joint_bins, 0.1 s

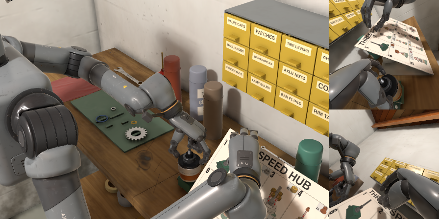R joints -10 22 41 120 109 -71 -56, 472 -359 1131, 62 55 -56, 40 39 83, 12, tips 17 32 124, 25 61 124, 6 61 124, -14 61 121. L joints 62 21 -73 105 45 -61 42, 451 -195 1009, -9 -4 -100, -56 83 2, 39, tips 17 -8 117, 27 -84 118, 6 -44 66, -13 -42 58. Torso joints 754. Base. Camera -139 -918 1780, 48 69 -54, 80 -60 -5

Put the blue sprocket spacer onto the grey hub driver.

128 128 128 128 128 128 128 33 128 128 128 128 128 128 128 128 128 128 128 128 128 128 128 129 128 128 128 110 128 128 128 128 128 128 128 128 129 128 128 129 128 128 128 128
